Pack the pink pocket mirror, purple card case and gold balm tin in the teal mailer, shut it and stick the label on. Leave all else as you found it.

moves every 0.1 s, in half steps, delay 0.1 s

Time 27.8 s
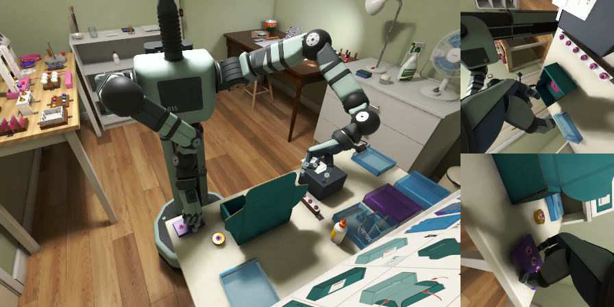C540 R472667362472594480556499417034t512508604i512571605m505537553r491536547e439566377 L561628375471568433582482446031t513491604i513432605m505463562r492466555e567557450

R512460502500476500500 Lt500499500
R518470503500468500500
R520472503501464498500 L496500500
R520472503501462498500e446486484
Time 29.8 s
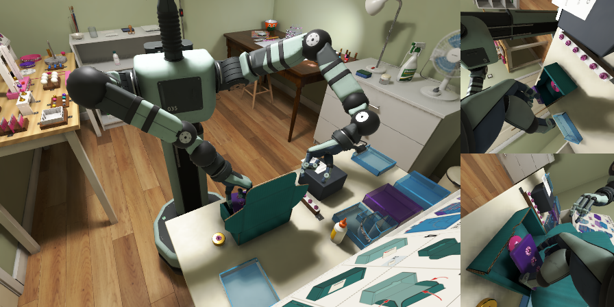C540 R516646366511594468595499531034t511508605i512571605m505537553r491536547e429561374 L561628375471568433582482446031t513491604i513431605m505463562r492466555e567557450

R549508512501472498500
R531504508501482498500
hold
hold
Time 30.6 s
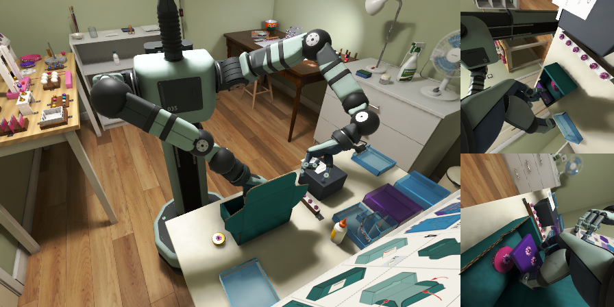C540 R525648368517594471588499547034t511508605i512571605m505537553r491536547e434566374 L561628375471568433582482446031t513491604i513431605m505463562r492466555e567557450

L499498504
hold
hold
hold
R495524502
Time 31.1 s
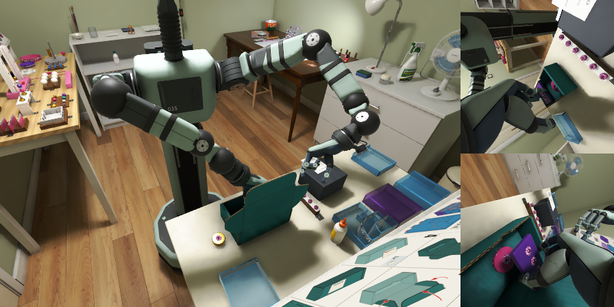C540 R525648368517594471588499547034t511508605i512571605m505537553r491536547e434566374 L561628375471568433582482446031t513491604i513431605m505463562r492466555e567557450

R490550505
R492566505
R495562502
R497548501
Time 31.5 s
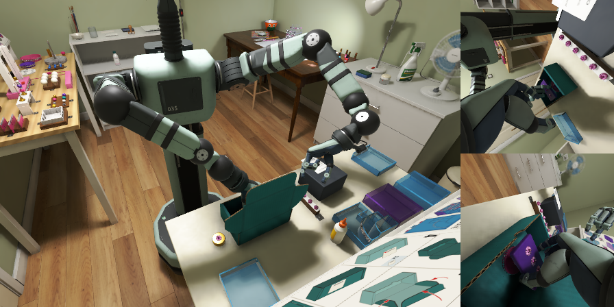C540 R524658368517594471588499547034t511508605i512571605m505537553r491536547e436573373 L561628375471568433582482446031t513491604i513431605m505463562r492466555e567557450

R497532503
R497514503
hold
hold
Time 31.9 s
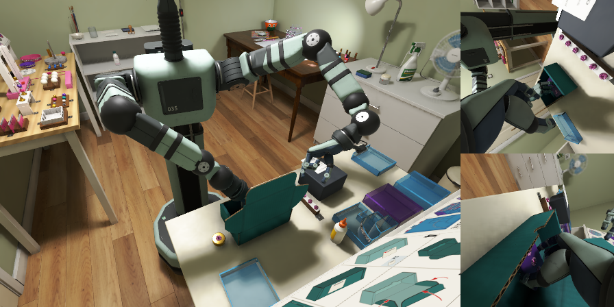C540 R524664369517594470588499547034t510508605i512571605m505537553r491536547e437576373 L561628375471568433582482446031t513491604i513431605m505463562r492466555e567557450

hold
Rt501512499i502488499
Rt500504500i500496500
Rt500499500i500501500
hold
Rt500499500i500501500
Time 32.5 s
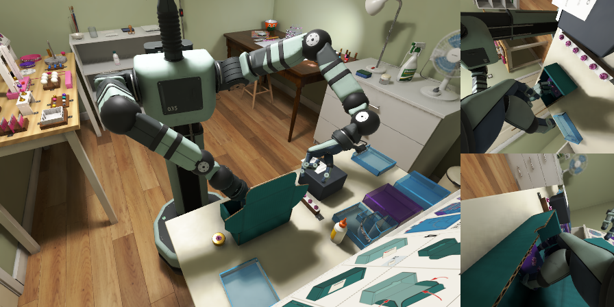C540 R524664369517594470588499547036t510506604i512572605m505537553r491536547e437576373 L561628375471568433582482446031t513491604i513431605m505463562r492466555e567557450

hold
Rt500497500i500503500
Rt501495500i500506500m500499503r500499502
Rt502495500m500500505r500499504
Rt502497500i500503500m500500506r500499504
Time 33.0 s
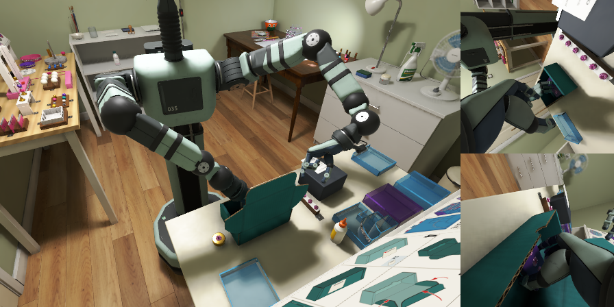C540 R524664369517594471588499547042t510502605i512577605m505537554r491536548e437576373 L561628375471568433582482446031t513491604i513431605m505463562r492466555e567557450

Rm500500505r500499505
Ri501499500m500500505r500499504
R497496501r500499504
Rm500500502
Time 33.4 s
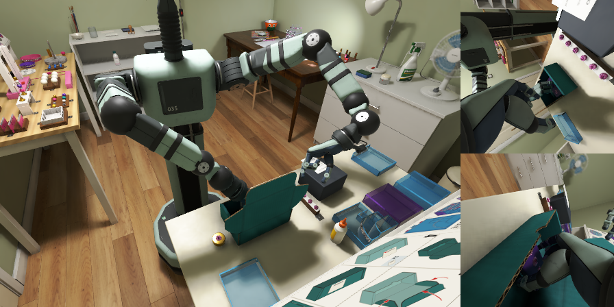C540 R524664369517594471588499547045t512500604i512578605m505537561r492534554e437576373 L561628375471568433582482446031t513491604i513431605m505463562r492466555e567557450

R497496501
R497496501
R497490501
R497466501
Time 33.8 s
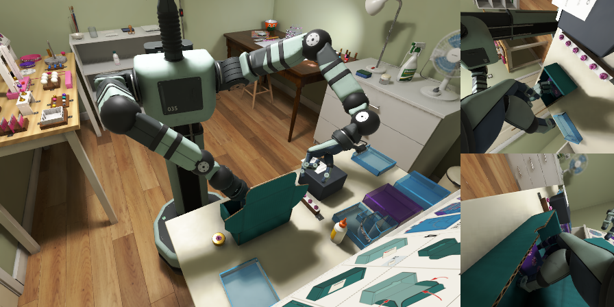C540 R524664368517594471588499547044t512500604i513578605m505537562r492534555e437576373 L561628375471568433582482446031t513491604i513431605m505463562r492466555e567557450

R496442500500496500500
R482428495498488499500e473458498
R469430490499478497500
R458444482499468497500
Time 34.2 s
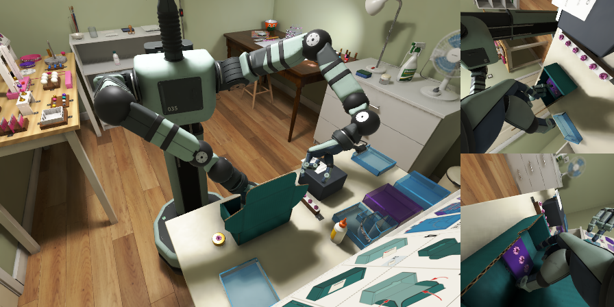C540 R523654368518594471587499550044t512500604i513578605m505537562r492534555e434569373 L561628375471568433582482446031t513491604i513431605m505463562r492466555e567557450

R454464480499464497500
R451474477498462495500
R451476477498462495500
R447480476499464497500
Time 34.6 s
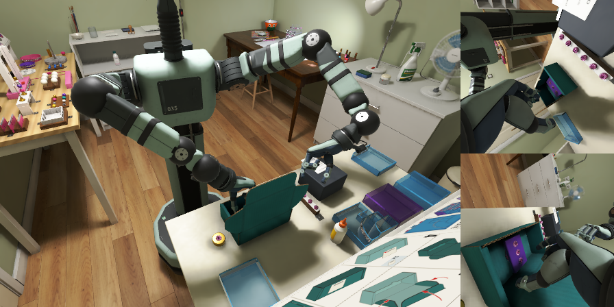C540 R513645363528593475569498572044t512500604i513578605m505537562r492534555e423563371 L561628375471568433582482446031t513491604i513431605m505463562r492466555e567557450

R442486473499464497500
R433496468499462497500
R426506463500462496500
R432524465500462496500
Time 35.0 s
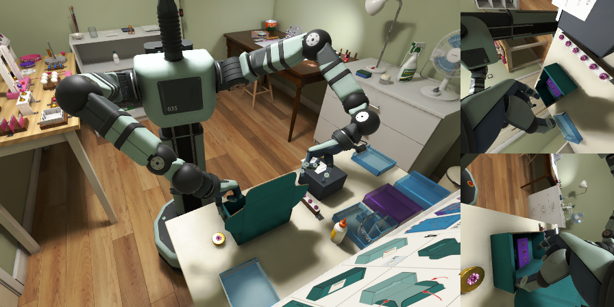C540 R503643358535592481551498586044t512500604i513578605m505537562r492534555e418563370 L561628375471568433582482446031t513491604i513431605m505463562r492466555e567557450

R446538469499464497500
R464552476497464497500
R480560484497464497500
R489556489499470497500
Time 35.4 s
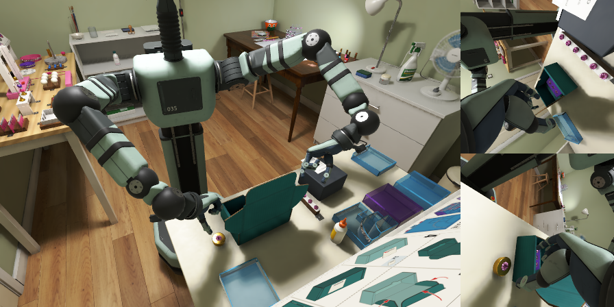C540 R492650351541591491526498596044t512500604i513578605m505537562r492534555e417570367 L561628375471568433582482446031t513491604i513431605m505463562r492466555e567557450

R492542493498478499500
R493522497498488499500
R496506500
hold
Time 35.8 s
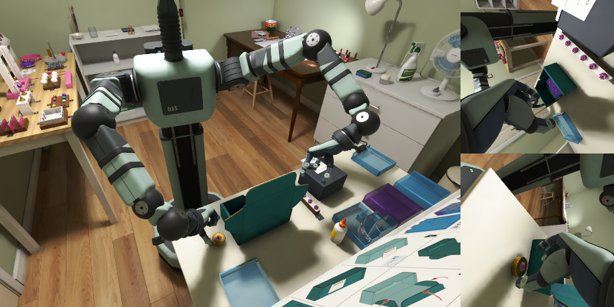C540 R491659350543590497509499600044t512500604i513578605m505537562r492534555e423578367 L561628375471568433582482446031t513491604i513431605m505463562r492466555e567557450

R497498503500500500500
R499502502t501501500i500498500
R503516499t501504500i500496500
R507530494t501501500i500498500
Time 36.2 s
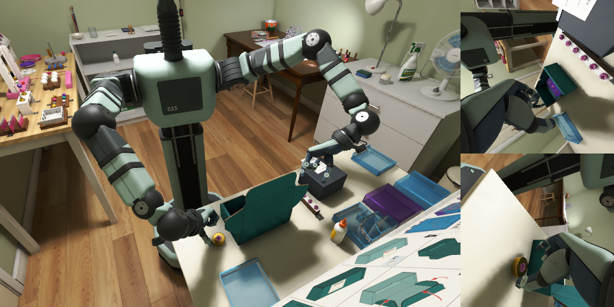C540 R491659350544590497509499600044t512500604i513577605m505537562r492534555e423579367 L561628375471568433582482446031t513491604i513431605m505463562r492466555e567557450

R508532495t500506500i500494500m500500499r500500499
R507526498t500501500i500499500m500500501r500499500
R506522500t500501500i500498500m500500501r500499500
R506518500t499500500i500501500r500500501
